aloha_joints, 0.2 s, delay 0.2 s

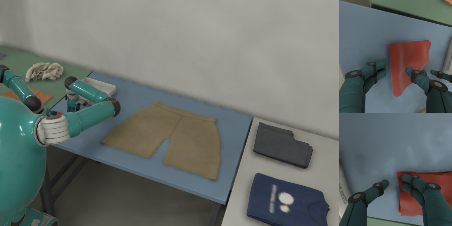R joints 93 41 -68 97 72 -84 -107, 517 -30 823, 14 7 -99, -99 -4 -15, 26, tips 0 -22 145, 12 21 147, -12 21 147. L joints 96 37 -83 134 48 -99 -66, 379 24 828, 47 -2 -88, 88 -5 47, 42, tips 0 30 145, 12 -29 146, -12 -28 146. Torso joints 418. Base. Camera -862 -976 2093, 77 22 -60, 34 -94 9
[1.683, 0.647, -1.451, 2.339, 0.844, -1.725, -1.150, 0.33, 0.000, 0.030, 0.145, 0.012, -0.029, 0.146, -0.012, -0.028, 0.146, 1.631, 0.710, -1.195, 1.688, 1.265, -1.467, -1.875, 0.21, 0.000, -0.022, 0.145, 0.012, 0.021, 0.147, -0.012, 0.021, 0.147, 0.418, 0.000, 0.000, 0.000]

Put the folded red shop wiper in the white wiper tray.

[1.686, 0.662, -1.447, 2.311, 0.846, -1.698, -1.182, 0.34, 0.000, 0.030, 0.145, 0.012, -0.029, 0.146, -0.012, -0.029, 0.147, 1.627, 0.709, -1.197, 1.687, 1.260, -1.462, -1.875, 0.22, 0.000, -0.023, 0.145, 0.012, 0.025, 0.147, -0.012, 0.021, 0.146, 0.418, 0.000, 0.000, 0.000]
